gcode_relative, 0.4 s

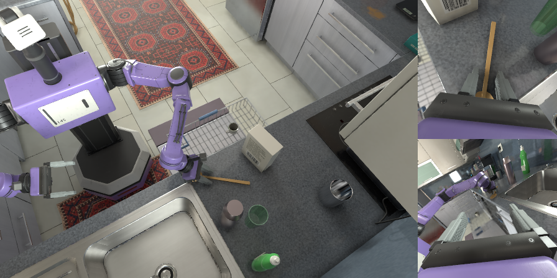R 444 -83 402, 35 93 -7, 89 -36 -27, 94. L 648 372 286, 43 55 -72, 78 -62 0, 39. Camera 936 145 1318, -38 27 -89, 50 86 5

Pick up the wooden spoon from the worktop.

T1 G91 G1 X0.0 Y-0.3 Z0.0
T2 G91 G1 X0.4 Y-0.6 Z0.0 A0.0 B-0.2 C0.0 S0.0
